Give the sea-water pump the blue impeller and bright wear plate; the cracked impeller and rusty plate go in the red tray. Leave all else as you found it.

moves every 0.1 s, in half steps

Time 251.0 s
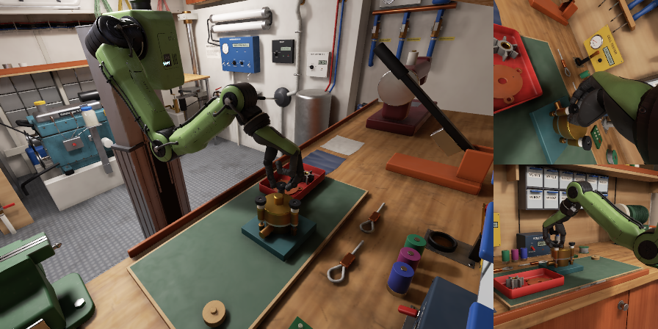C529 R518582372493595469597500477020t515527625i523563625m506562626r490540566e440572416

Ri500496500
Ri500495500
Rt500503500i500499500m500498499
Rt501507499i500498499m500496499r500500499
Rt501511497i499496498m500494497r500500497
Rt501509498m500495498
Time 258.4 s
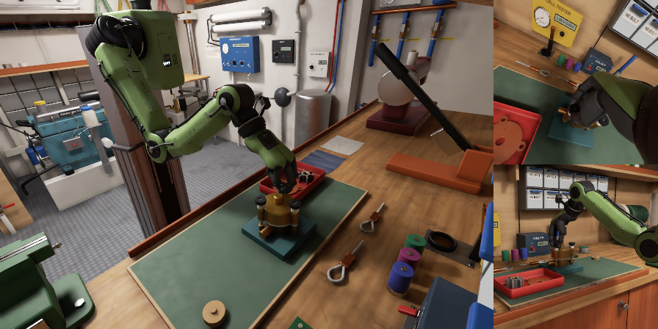C529 R518582372512599509560500420014t510531624i524560625m506562624r490542556e439571412

hold
R500500497
hold
Rt510526490i498488495m500489495
Rt503509498i499496499m500496499
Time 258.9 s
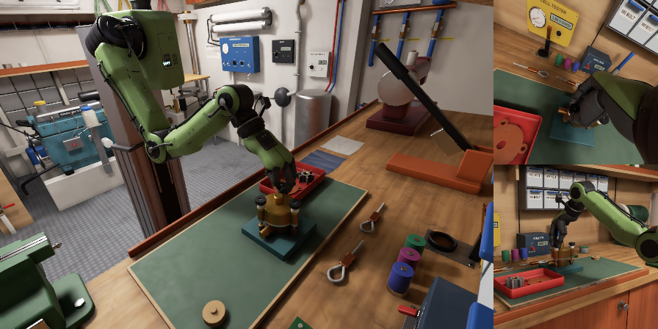C529 R518582371513599509558500419015t511531624i525560625m506562624r490543556e438571412

Rt500499500i500501500m500501500
Rt500498500i499502500m500502500
Rt500498500i500503500m500503500
Rt500497500i500504500m500504500
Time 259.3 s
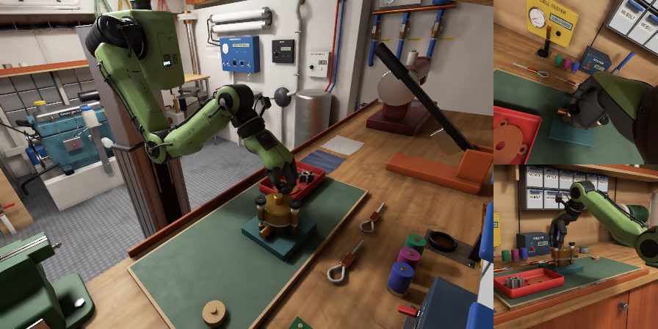C529 R518582371513599509558500419021t511527624i524563625m506564624r490543556e438571412

Rt503496500i500506500m500505501r500498504
Rt504497500m500503501r500497506
Rt503499500r500498508
Rt502501500
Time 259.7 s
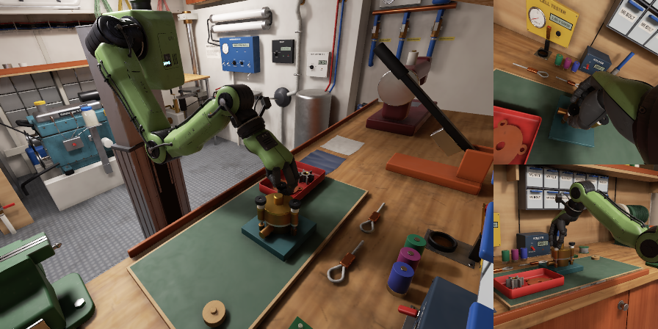C529 R518582371513599509558500419029t514524624i524568625m506568625r490540563e438571412

R500500500499496501500r500501504
R501498501491482510500
R503498503483464519500r500500501
R504500504477452522500
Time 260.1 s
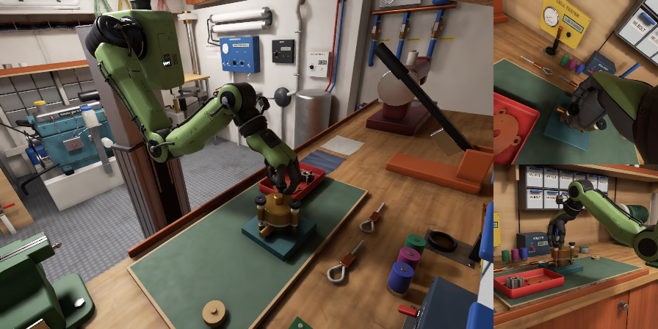C529 R518582371505600504568500427028t515525624i524568625m506568625r490540566e440571412

R506500505474448522500
R505500507473448518500
R503500508471450517500
R500502508469450513500
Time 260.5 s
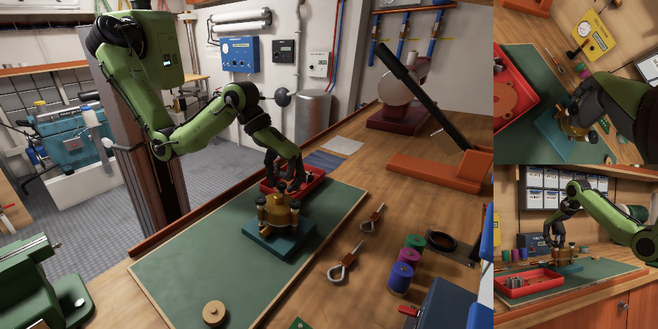C529 R518582371493598484590500457028t515525624i524568625m506568625r490540566e441571414

R499502507471456511500
R500500506480472507500
hold
hold
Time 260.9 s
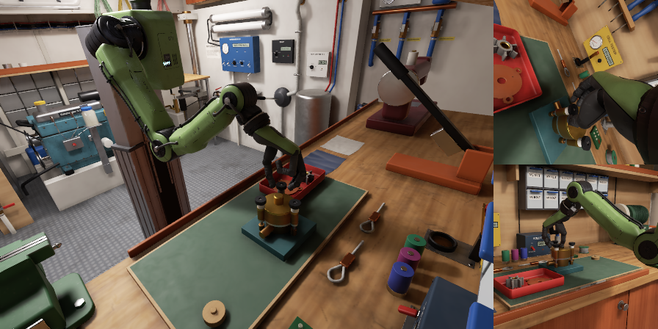C529 R518582372493594468597500477028t515525624i524568625m506568625r490540566e440572416

R500502500
hold
hold
Rt500504500i500494500m500495500
hold
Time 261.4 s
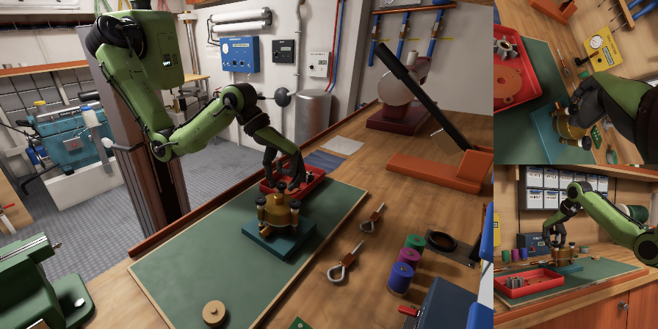C529 R518582372493595468597500477026t515526624i524567626m506567625r490540566e440572416

Rt500504500i500494500m500495500
Rt500499500i500494500m500495500
Ri500499500m500495500
Rt500501500i499498499m501500500
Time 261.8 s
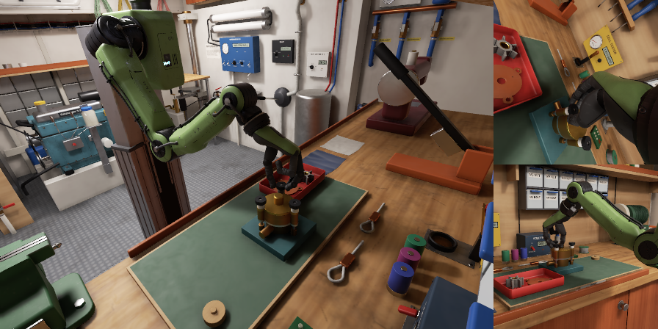C529 R518582372493595468597500477020t515526625i525562626m506561626r490540566e440572416

Rt501515496i498492497m500496497r500500499
Rt503527491i498487496m499490495r500500497
Rt503526491i498487495
Ri497486495m499490495r500500497
